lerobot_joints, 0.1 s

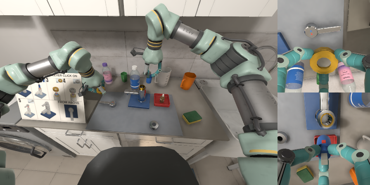R joints 104 19 -77 83 -133 130 -123, 550 -68 260, 15 3 -99, 78 -62 10, 15, tips 0 -15 146, 14 8 146, -14 8 146. L joints 95 46 -79 115 -138 116 134, 519 214 180, 33 0 -94, -25 96 -9, 40, tips 0 28 145, 24 -14 146, -25 -14 146. Torso joints 349. Base. Head -1 42. Camera 110 0 530, 74 -1 -68, -2 -100 0
{"right_j1.pos": 103.8, "right_j2.pos": 18.9, "right_j3.pos": -77.4, "right_j4.pos": 83.4, "right_j5.pos": -132.8, "right_j6.pos": 129.7, "right_j7.pos": -122.6, "right_grip.pos": 11, "right_thumb_x.pos": 0.0, "right_thumb_y.pos": -14.6, "right_thumb_z.pos": 145.5, "right_index_x.pos": 13.8, "right_index_y.pos": 8.3, "right_index_z.pos": 145.7, "right_middle_x.pos": -13.7, "right_middle_y.pos": 7.9, "right_middle_z.pos": 145.8, "left_j1.pos": 94.9, "left_j2.pos": 45.9, "left_j3.pos": -78.7, "left_j4.pos": 114.5, "left_j5.pos": -137.8, "left_j6.pos": 116.1, "left_j7.pos": 134.1, "left_grip.pos": 28, "left_thumb_x.pos": 0.0, "left_thumb_y.pos": 28.0, "left_thumb_z.pos": 145.3, "left_index_x.pos": 23.9, "left_index_y.pos": -13.6, "left_index_z.pos": 146.3, "left_middle_x.pos": -24.6, "left_middle_y.pos": -14.1, "left_middle_z.pos": 145.7, "t1.pos": 349.3, "forward.pos": 0.0, "left.pos": 0.0, "turn_left.pos": 0.0, "pan.pos": -0.9, "tilt.pos": 42.2}

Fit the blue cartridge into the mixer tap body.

{"right_j1.pos": 103.7, "right_j2.pos": 8.4, "right_j3.pos": -83.1, "right_j4.pos": 62.7, "right_j5.pos": -129.8, "right_j6.pos": 130.0, "right_j7.pos": -132.6, "right_grip.pos": 0, "right_thumb_x.pos": 0.0, "right_thumb_y.pos": 4.1, "right_thumb_z.pos": 134.7, "right_index_x.pos": -10.9, "right_index_y.pos": -5.7, "right_index_z.pos": 128.9, "right_middle_x.pos": 10.9, "right_middle_y.pos": -6.3, "right_middle_z.pos": 128.7, "left_j1.pos": 94.9, "left_j2.pos": 46.0, "left_j3.pos": -78.6, "left_j4.pos": 114.6, "left_j5.pos": -137.8, "left_j6.pos": 116.1, "left_j7.pos": 134.1, "left_grip.pos": 18, "left_thumb_x.pos": 0.0, "left_thumb_y.pos": -2.4, "left_thumb_z.pos": 129.0, "left_index_x.pos": -10.1, "left_index_y.pos": 7.4, "left_index_z.pos": 123.3, "left_middle_x.pos": 10.4, "left_middle_y.pos": 10.9, "left_middle_z.pos": 119.7, "t1.pos": 349.3, "forward.pos": 0.0, "left.pos": 0.1, "turn_left.pos": 0.0, "pan.pos": -0.9, "tilt.pos": 42.2}
